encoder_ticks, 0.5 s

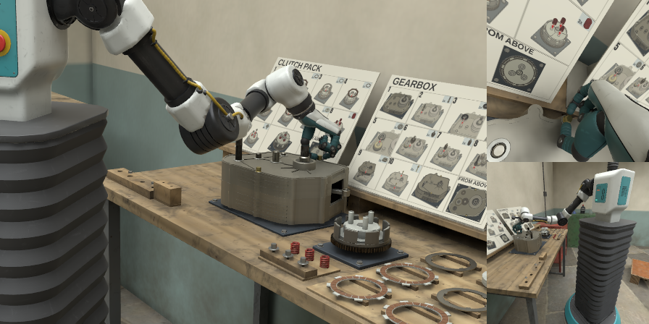R joints 23 30 76 -2 -78 53, 500 -542 116, -1 0 -100, 50 -87 0, 6, tips 17 31 107, 19 61 108, 7 44 64, -10 41 57, -22 41 52. Torso joints 453. Base. Camera -1283 -744 534, 95 21 -23, 22 -97 3
2310,2394,2908,2030,1162,2652,6,17,31,107,19,61,108,7,44,64,-10,41,57,-22,41,52,453,0,0,2048

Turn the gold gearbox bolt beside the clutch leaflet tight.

2255,2565,2924,2589,1342,1961,6,17,31,107,19,61,108,6,44,74,-10,40,64,-21,39,58,453,0,0,2048
